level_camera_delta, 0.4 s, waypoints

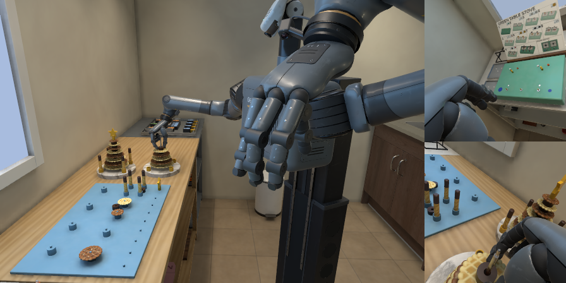R -265 466 1384, 18 95 -27, -90 5 -43, 12, tips 17 26 123, 25 64 124, 6 45 63, -14 43 56. L 83 120 325, 0 100 0, 73 0 69, 96, tips 17 13 122, 29 -106 123, 6 -107 125, -18 -107 121. Base. Camera 596, 0 30 95, 100 -1 0

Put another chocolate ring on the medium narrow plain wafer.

R500500500500502500502t500498500i500501500m500500501r500500500 L500500500 B500500500
